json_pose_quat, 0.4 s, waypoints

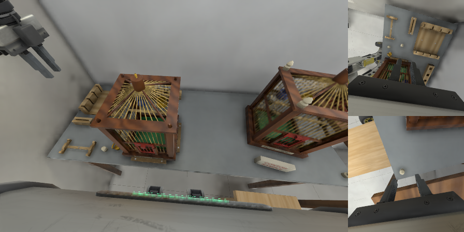R 256 -707 122, 3 3 -100, 100 -6 3, 48. L 401 400 341, 0 0 -100, 100 -2 0, 24. Base. Head 4 55. Camera 112 5 550, 57 4 -82, 7 -100 0
{"right": {"position": [0.256, -0.707, 0.122], "rotation": [0.002, -0.728, -0.686, -0.021], "gripper": 0.048}, "left": {"position": [0.401, 0.400, 0.341], "rotation": [0.001, -0.715, -0.699, 0.000], "gripper": 0.024}, "base": [0.000, 0.000, 0.000], "head": [0.070, 0.958]}

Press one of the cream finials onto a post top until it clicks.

{"right": {"position": [0.240, -0.714, 0.060], "rotation": [-0.002, -0.716, -0.699, -0.001]}}
